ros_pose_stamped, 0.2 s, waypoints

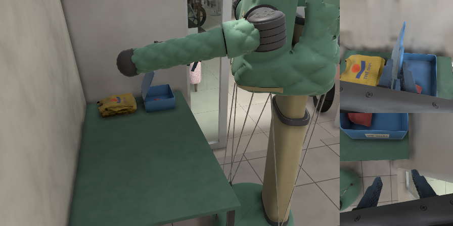R 398 -511 223, 38 -7 -92, 44 -87 24, 60. L 641 -388 289, 45 -58 -68, -89 -27 -36, 15. Base. Camera 303 1301 923, 12 -86 -50, -99 -10 -7
right_pose: {position: {x: 0.3978, y: -0.5113, z: 0.2230}, orientation: {x: 0.950, y: 0.246, z: 0.177, w: 0.082}}
right_gripper: {position: 0.0604}
left_pose: {position: {x: 0.6406, y: -0.3880, z: 0.2891}, orientation: {x: 0.694, y: -0.600, z: 0.392, w: 0.076}}
left_gripper: {position: 0.0151}
base: {forward: 0.0000, left: 0.0000, turn_left: 0.000}

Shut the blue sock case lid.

right_pose: {position: {x: 0.3979, y: -0.5114, z: 0.2229}, orientation: {x: 0.950, y: 0.246, z: 0.177, w: 0.082}}
left_pose: {position: {x: 0.6296, y: -0.3916, z: 0.2822}, orientation: {x: 0.686, y: -0.604, z: 0.402, w: 0.059}}
base: {forward: 0.0002, left: -0.0001, turn_left: 0.000}
